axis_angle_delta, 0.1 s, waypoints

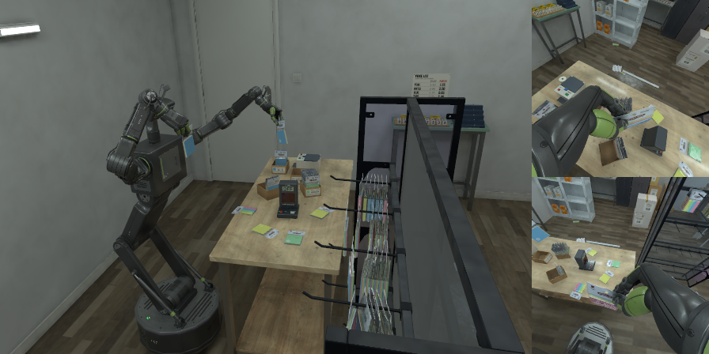R 318 -146 556, -12 47 -87, 99 0 -13, 0, tips 15 39 124, 23 50 126, 6 51 125, -10 43 56, -22 42 51. L 519 471 434, 40 -53 -75, -59 -77 24, 0, tips 15 -40 124, 23 -51 125, 7 -52 124, -10 -43 56, -22 -42 51. Base. Camera 1346 -1585 1091, -37 83 -40, 92 39 -4

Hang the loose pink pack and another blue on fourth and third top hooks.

right position: 0.0 0.0 0.0; thumb: 0.2 1.1 -0.4; index: -0.1 -0.5 -0.2; middle: -0.1 -0.5 -0.2; ring: 0.1 -0.1 0.0; little: 0.1 0.0 0.1
left position: -1.3 -7.7 4.0; rotation: -0.06 -0.16 -0.99 11.2; gripper: 0.0; thumb: 0.1 -0.9 -0.3; index: -0.1 0.5 -0.2; middle: 0.0 0.4 -0.2; ring: 0.0 0.0 0.0; little: 0.1 0.0 0.0
base: 0.0 -0.1 0.1
